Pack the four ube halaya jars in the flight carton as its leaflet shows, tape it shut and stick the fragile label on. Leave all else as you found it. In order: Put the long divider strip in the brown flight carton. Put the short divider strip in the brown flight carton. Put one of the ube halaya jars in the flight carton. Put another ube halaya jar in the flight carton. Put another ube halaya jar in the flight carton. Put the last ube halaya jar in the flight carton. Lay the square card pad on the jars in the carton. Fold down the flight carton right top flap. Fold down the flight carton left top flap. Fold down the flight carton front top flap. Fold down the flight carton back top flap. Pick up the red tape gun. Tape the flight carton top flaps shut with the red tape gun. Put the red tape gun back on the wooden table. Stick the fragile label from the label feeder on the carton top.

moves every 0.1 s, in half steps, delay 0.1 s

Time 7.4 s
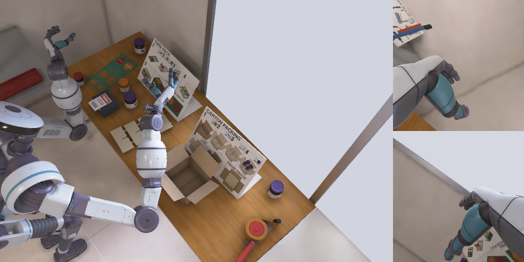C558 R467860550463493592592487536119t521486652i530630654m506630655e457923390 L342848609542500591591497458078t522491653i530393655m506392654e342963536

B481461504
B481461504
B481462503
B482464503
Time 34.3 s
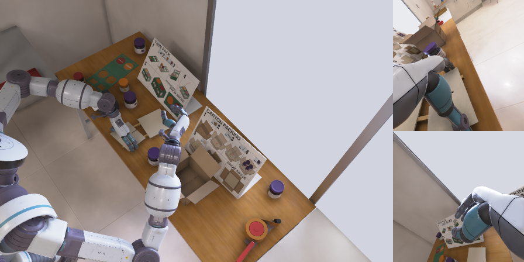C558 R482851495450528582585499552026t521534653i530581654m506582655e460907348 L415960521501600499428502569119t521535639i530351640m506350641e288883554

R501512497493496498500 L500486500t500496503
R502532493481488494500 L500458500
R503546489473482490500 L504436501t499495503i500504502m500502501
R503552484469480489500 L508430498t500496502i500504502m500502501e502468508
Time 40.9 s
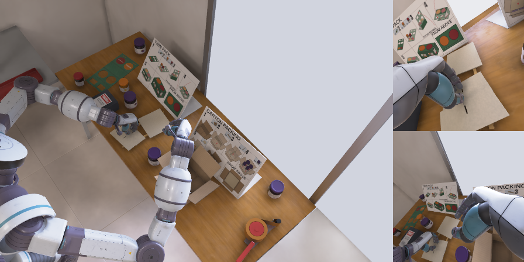C558 R482874488439565545568514572026t521534653i530581654m506582655e466893350 L425952533500600500431500428013t521458653i530425655m506425654e296891551

Lt500504500
hold
L497506499t500507501i500496500m500497500
L497506499t500508501i500497500
hold
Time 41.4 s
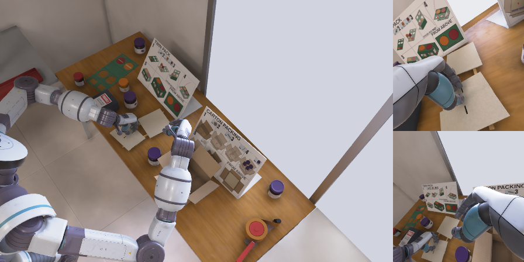C558 R482874488439565545568514572026t521534653i530581654m506582655e466893350 L425952533500600500431500428018t521460652i530422655m506422654e296891551

Lt500508501i500499500m500498500
Lt500509501i500497500m500497500
hold
hold
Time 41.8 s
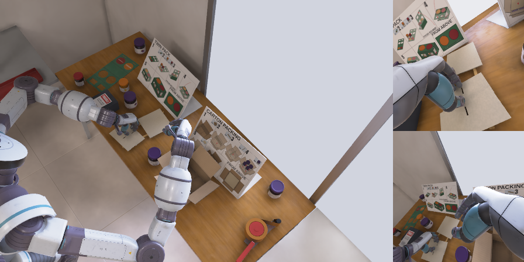C558 R482874488439565545568514572026t521534653i530581654m506582655e466893350 L425952533500600500431500428028t521467653i530419655m506419654e296891551

Lt500506501i500498500m500498500
L497508499t500506501i500497500m500497500
Li500498500
Lt500508500i500496500m500496500
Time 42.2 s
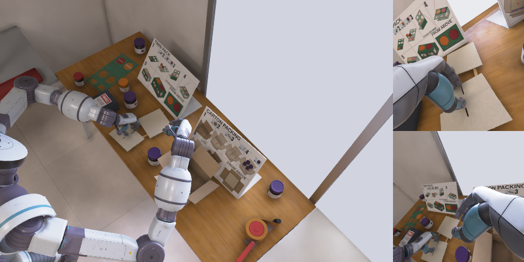C558 R482874488439565545568514572026t521534653i530581654m506582655e466893350 L425952533500600499431500428034t521470653i530416655m506415654e295891551

hold
L497508497t500508500
Lt500506500i500498500m500498500
Lt500506500i500497500m500497500
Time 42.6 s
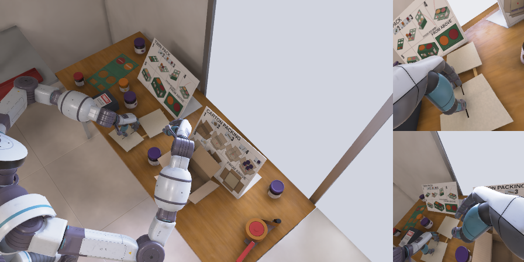C558 R482874488439565545568514572026t521534653i530581654m506582655e466893350 L425952532500600499431500428043t521476653i530413655m506412655e295891551

Li500497500m500497500
Lt500506501i500496500m500496500
L497506499
Lt500503501
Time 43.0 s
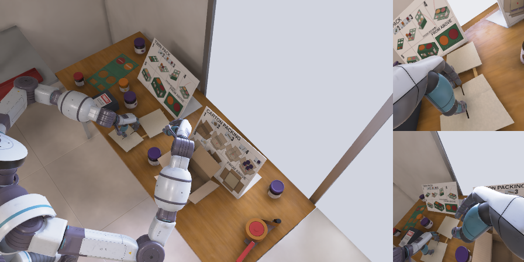C558 R482874488439565545568514572026t521534653i530581654m506582655e466893350 L425952532500600499431499428051t521479653i530408655m506408655e295891551

hold
Lt501500500
Lt501499500
Lt501498500
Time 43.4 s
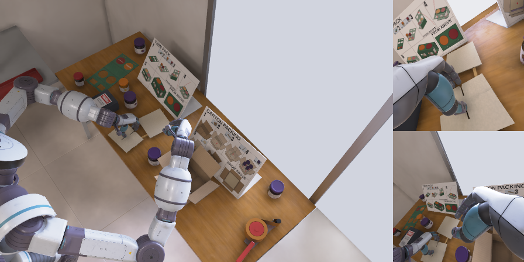C558 R482874488439565545568514572026t521534653i530581654m506582655e466893350 L424952532500600499431499428053t521481654i530408655m506408655e295891551

Lt501497500
Lt500496500
L500504500t500497500i500499500m500499500
L500492500t500497500
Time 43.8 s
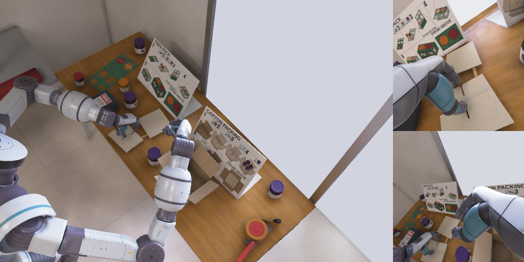C558 R482874488439565545568514572026t521534653i530581654m506582655e466893350 L424952532500600499431499428051t521479654i530408655m506407655e295891551

L497482497500500500500t501497500
L487480485497500505500t500498500
L476488470490500509500e499486504
L471494461487502511500t500500499
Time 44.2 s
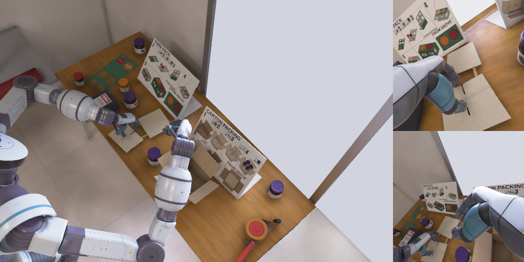C558 R482874488439565545568514572026t521534653i530581654m506582655e466893350 L422949529497600496431495428050t522477654i530407655m506407655e295889552

L471496463487502513500
L481504473t500501500
L492510488496500506500
L496516495
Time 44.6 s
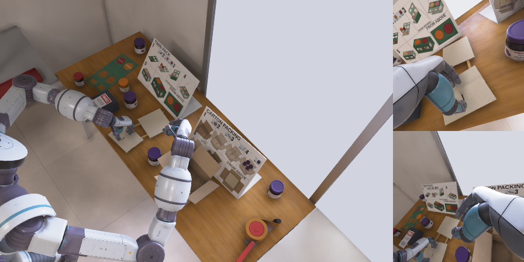C558 R482874488439565545568514572026t521534653i530581654m506582655e466893350 L417950523491599491430487429050t522478653i530407655m506407655e294889552

L499514498
L500510500
hold
hold
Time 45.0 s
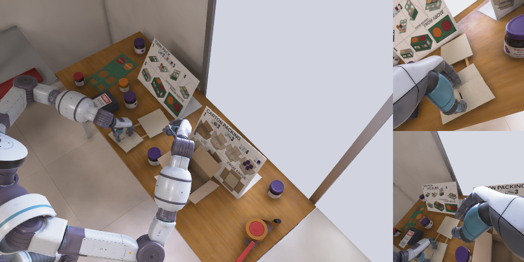C558 R482874488439565545568514572026t521534653i530581654m506582655e466893350 L417952523490599490431486429050t522478653i530407655m506407655e295890552

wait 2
L503504503
L508504506
L511504509
L514504510i500497501
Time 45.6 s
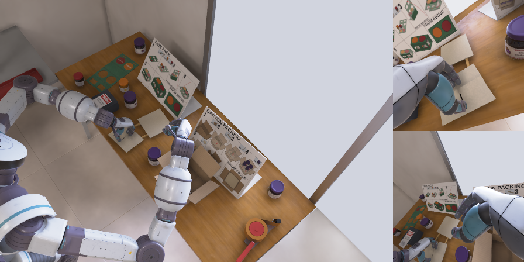C558 R482874488439565545568514572026t521534653i530581654m506582655e466893350 L418952524490599490431486429049t522478653i530409654m506407655e295890551

L516502510i500496501
L515502508
L513504508i500495500
L513504508i500494500
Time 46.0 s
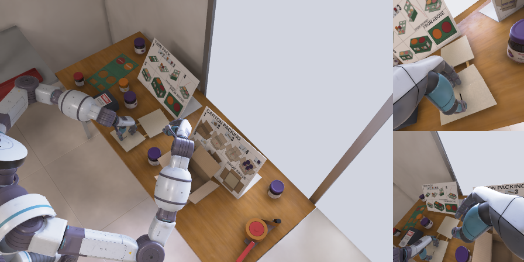C558 R482874488439565545568514572026t521534653i530581654m506582655e466893350 L421952526490599490431486429049t521478653i530410654m506407655e297890551

L514504510
L514502510i501494501e511494501
Li501494501
L505504503
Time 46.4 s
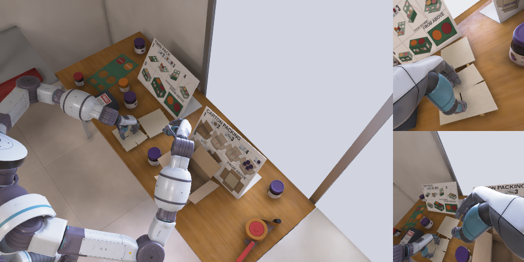C558 R482874488439565545568514572026t521534653i530581654m506582655e466893350 L423952527490599490431486429051t521478653i530407655m506407655e299889551

hold
hold
hold
L499504503500508500500
L499504504500516500500
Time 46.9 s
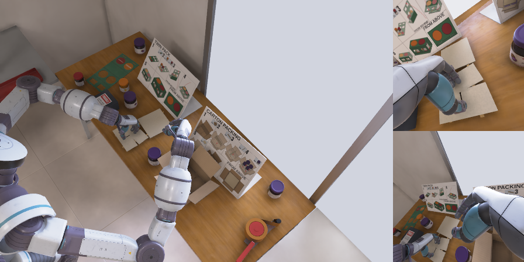C558 R482874488439565545568514572026t521534653i530581654m506582655e466893350 L424952527491599491429487431051t521478653i530406655m506407655e299889551

L497504505500518500500i500497500
L497504505500518500500
L497504505500520500500i499498500
L497506505501518497500
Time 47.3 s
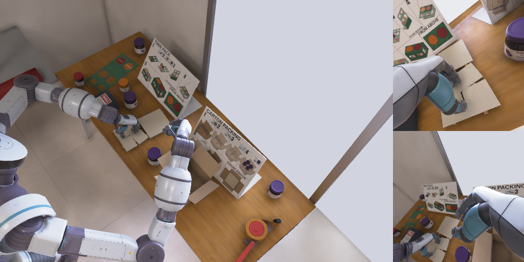C558 R482874488439565545568514572026t521534653i530581654m506582655e466893350 L423952528490599493420488441052t521478653i530405654m506407655e296888552

L497506503503512495500i499500501
L496508499506508492500
L495510497509504489500
L495510497509500489500
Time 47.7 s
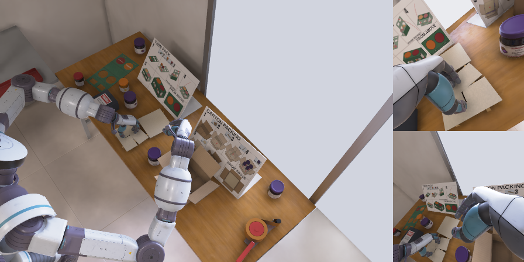C558 R482874488439565545568514572026t521534653i530581654m506582655e466893350 L423952529496600497416496446051t521478653i529406655m506407655e291889552

Li501500500
L498506501501500497500
L500506500
Li500501499
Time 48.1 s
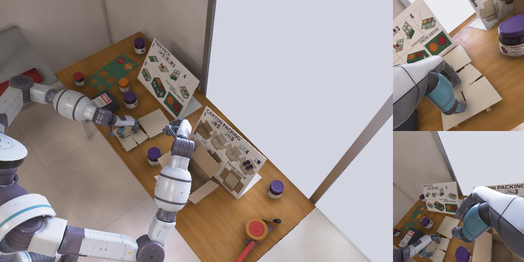C558 R482874488439565545568514572026t521534653i530581654m506582655e466893350 L422953529500600500416500445051t522478653i530406655m506407655e289890552

Lt500501500i500499499m500498500
Lt500503500i500498499m500497500
L497504499t500502500i500498500m500498500
Lt500506500i500496500m500496500
L497504497t500504500i500499501m500498500
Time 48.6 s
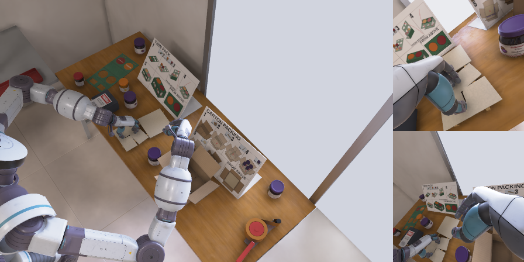C558 R482874488439565545568514572026t521534653i530581654m506582655e466893350 L422953529500600499416499445055t522479653i530404654m506404654e289890552

Lt500508500i500496500m500494500
L497504497t500504500i500498500m500497500
Lt500504500i500495500m500496500e501494502
L497504499t500499500m500499500
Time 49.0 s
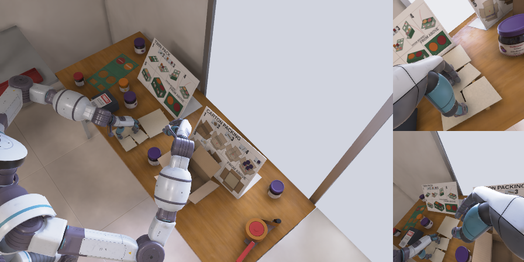C558 R482874488439565545568514572026t521534653i530581654m506582655e466893350 L422953528500600500416500445065t521485653i530401654m506400654e289890552

L497506499t500503500i500492500m500495500
L497506499t500504500i500490500m500493500
Lt500505500i500490500m500493500
Li500492500m500494500
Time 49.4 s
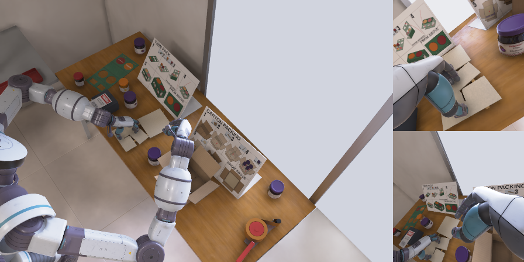C558 R482874488439565545568514572026t521534653i530581654m506582655e466893350 L421953528500600500416500445075t521489653i530393654m506394654e288889552

Lt500501500
Li499498500m500497501
Li499501500m500498501
L500502500t500502500i499500500m500497501
L497494497i500502500
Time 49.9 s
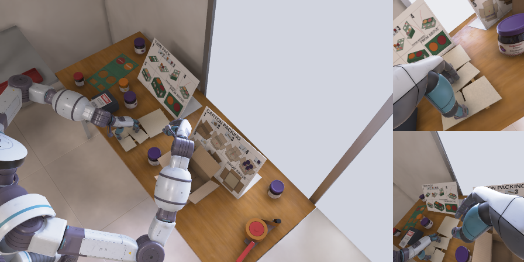C558 R482874488439565545568514572026t521534653i530581654m506582655e466893350 L421953528500600500416500445079t521490653i529389654m506392654e288889552

L493486492t500501500i501503500m500498501
L482484483500498500500m500500501
L471492476501496497500m500502500
L468500473503494497500i500501500m500503499
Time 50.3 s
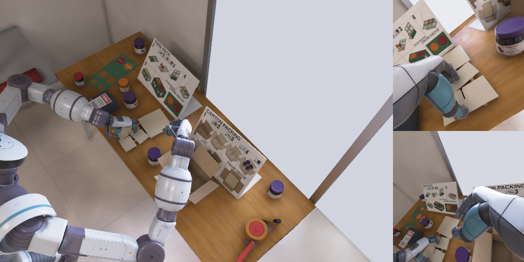C558 R482874488439565545568514572026t521534653i530581654m506582655e466893350 L417951525501600500417501444079t521491653i530392654m506390655e286889552

L474504477m500502499
L485510486500498500500
L494514494
L497512497
